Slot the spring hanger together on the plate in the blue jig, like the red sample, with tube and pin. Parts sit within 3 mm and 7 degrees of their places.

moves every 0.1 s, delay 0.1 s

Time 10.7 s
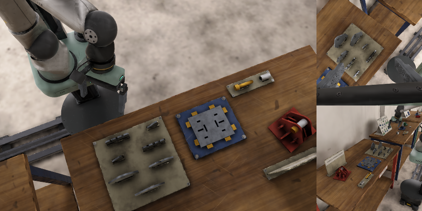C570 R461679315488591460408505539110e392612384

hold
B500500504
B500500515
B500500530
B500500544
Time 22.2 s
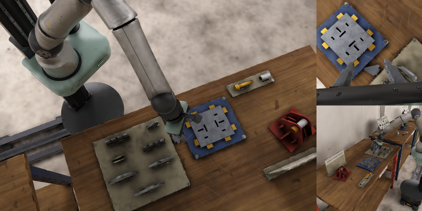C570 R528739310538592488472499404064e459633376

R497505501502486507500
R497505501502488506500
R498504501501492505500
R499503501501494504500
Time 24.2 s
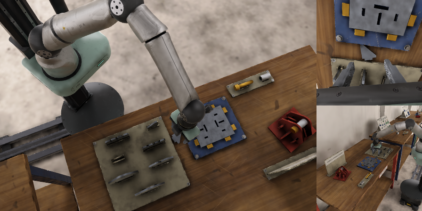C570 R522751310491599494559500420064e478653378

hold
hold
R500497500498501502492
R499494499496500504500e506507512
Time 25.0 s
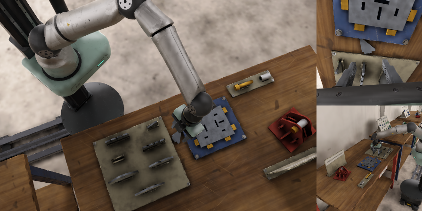C570 R521747309478596484560500420056e482659386

R501497500493500509500e512526517
R502500502494500508500e511527515
R502502502495500506500
R502502502496500505500e506518508
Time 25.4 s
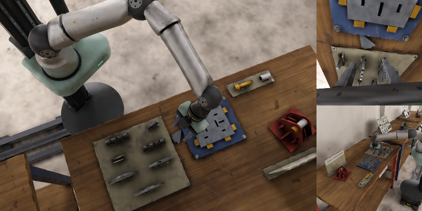C570 R522746310466590474560500420056e487670394

R502503502497500505500
R503505502496500506500
R502508501494500508500e508527507
R502510501492499510500e510540511
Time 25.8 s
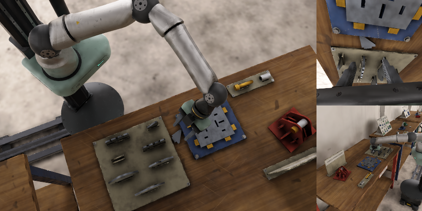C570 R523747310458585469560500420056e490677396

R501511501492499511500e508540509
R499510500493500510500e506537505
R499507499494500508500
R499505500496499505500
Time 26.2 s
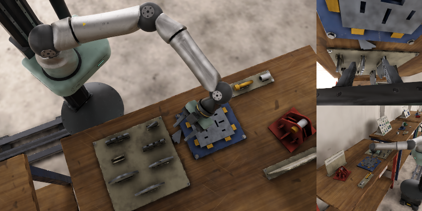C570 R523752311446574459561500421056e493694400

R499502500498500502500
hold
hold
hold
R498505498
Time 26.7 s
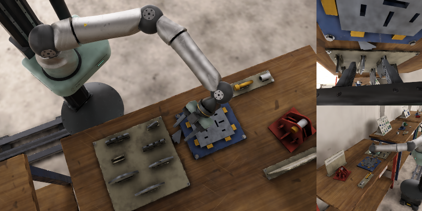C570 R523753311444571457561500421056e494698401

R495511496
R493516494500499501500
R492518494
R493516495
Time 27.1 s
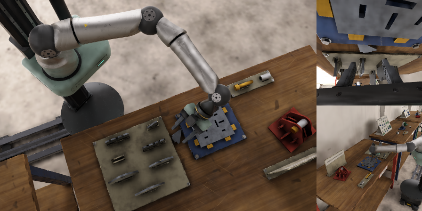C570 R521757309444570456561500421056e494700401

R495513496
R497511498
R498508499
R500504500
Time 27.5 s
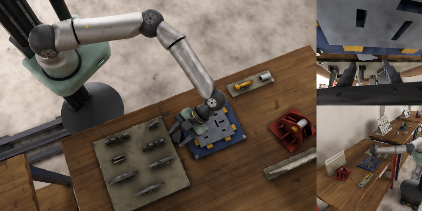C570 R518763307444570456562500421056e494703400

hold
R500500500
hold
R500500500
R500501500
R500502500
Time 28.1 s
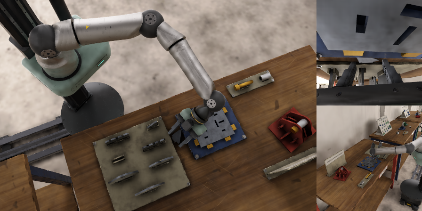C570 R518764307444570456562500421056e494703400

R500502500
R500502500
hold
R500501500
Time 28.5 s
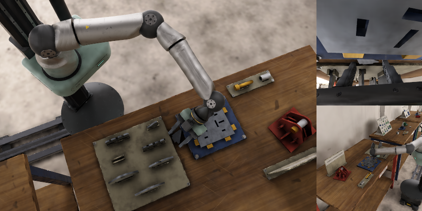C570 R518765307444570456562500421056e494704400

R500502500
R500502500
R500503500
hold
R500500500
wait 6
R500500500501500500460
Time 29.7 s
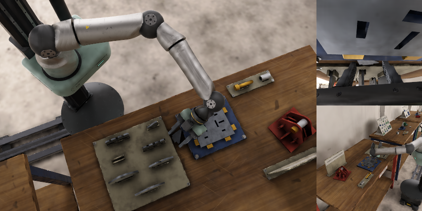C570 R518765307444570456562500421056e494704400

R500500500501500500460
R500500500500500500460
R500500500499500500490
R500500500500500500490
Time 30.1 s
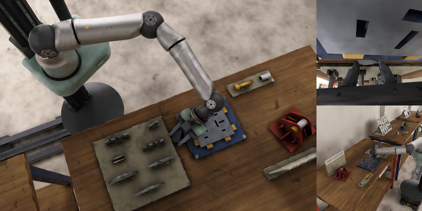C570 R518765307444571457562500421042e494704400

R500500500500500500490
hold
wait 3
R500492500
R500484500501500499500
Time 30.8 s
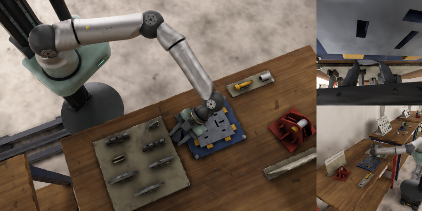C570 R518765307444571457562500421042e494704400

R500477501504501495500
R499473501507502490500
R495470499509503488500
R490471497510503487500
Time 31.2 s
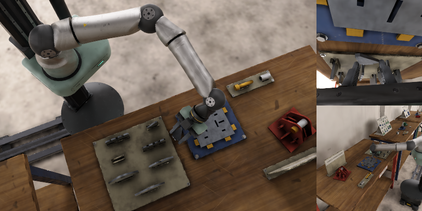C570 R518756307449577462560500420042e493694400

R486477496510503486500
R484484496509503486500
R481489494509503486500
R477492492509503486500
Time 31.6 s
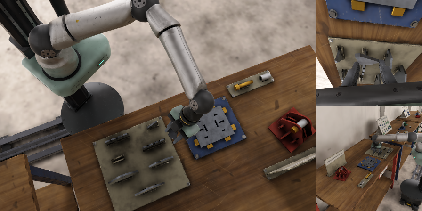C570 R512746306466591476557500418042e489675397

R473495490509503485500e486467483
R470498489509503485500e485469479
R467498488509503486500
R467498488509503486500
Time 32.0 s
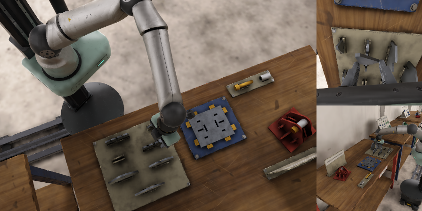C570 R501744301487599491553499415042e483660389

R467498488509503485500
R467497487508503485500
R467497488508503485500e478479465
R468497488508503485500e478484464
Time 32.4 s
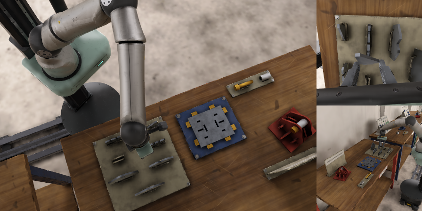C570 R486743296509599505549500413042e473646375

R471499488508503485500e478488463
R474501490508503485500e479493462
R479504492508503485500e482498463
R483507493507503485500
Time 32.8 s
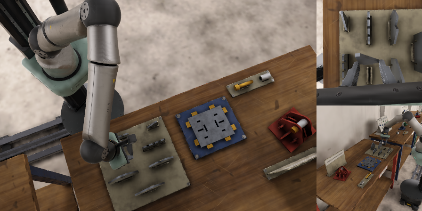C570 R473743291532593516545500410042e463641358

R485513494506503485500
R486519495506503486500
R490523496506502487500
R495523497505502488500
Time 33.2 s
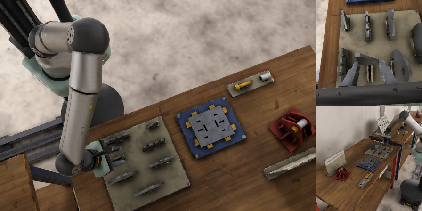C570 R466748288553581523540500409042e457644341

R498518499504502491500
R500512500502501495500
R500506500501500498500
hold
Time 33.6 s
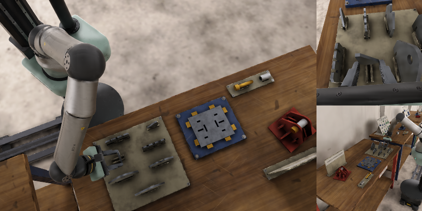C570 R465756287565572527538500408042e455651330

hold
hold
R501501500
R501503500e504504499
R500505500e504505498
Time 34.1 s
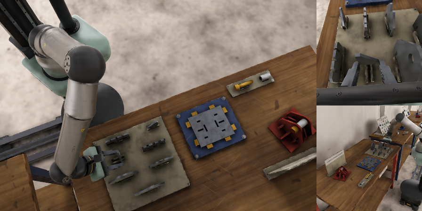C570 R465757287565571527538500408042e455652329

R500505500e502504498
R500505500
R500504500
R500504500
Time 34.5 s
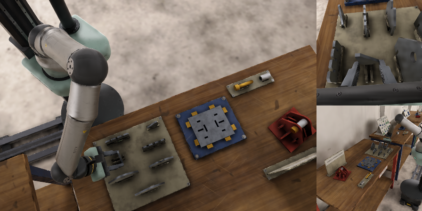C570 R465759287565571527538500408042e456654328

R500503500
hold
R500500500
hold
hold
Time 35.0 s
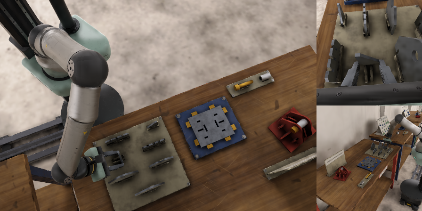C570 R465760287565571527538500408042e456654328

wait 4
R500499500
hold
R500500500500500499512
R500500500
hold
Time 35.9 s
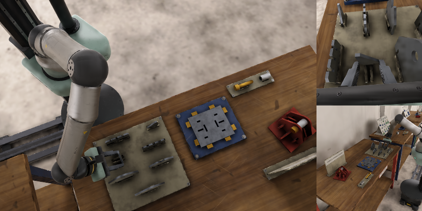C570 R465760287565571527538500408049e456654328

hold
hold
hold
R497492499
R494484498
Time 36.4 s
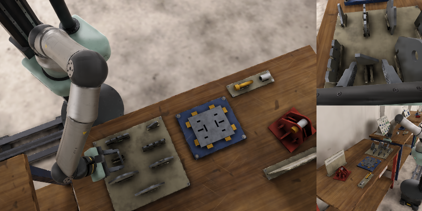C570 R465760287565571527538500408054e456654328

R491478497500502500500
R492476495500504500474
R495481496500508500500
R498488497500511500500
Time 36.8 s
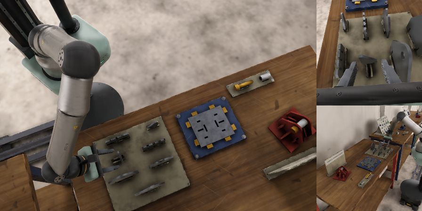C570 R461750285567571524534500406037e452648330

R500494499500509500500
R500496499500507500500e502496507
R501496499500507500500
R501495499500509500500
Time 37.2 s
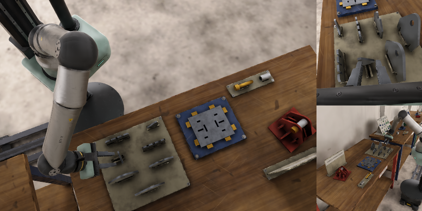C570 R461747285569571514521500402028e451644334

R501494500500512500500
R502493500500515500500
R503492501500517500500
R503493502500518500500
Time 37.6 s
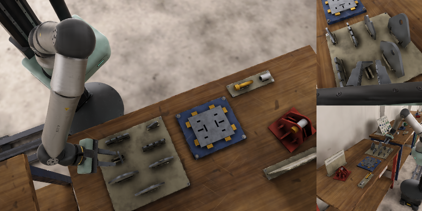C570 R462744285571571500500500400028e450639340

R503494503500518500500
R503494503500517500500e499487524
R503495503500516501500
R503496504500515501500
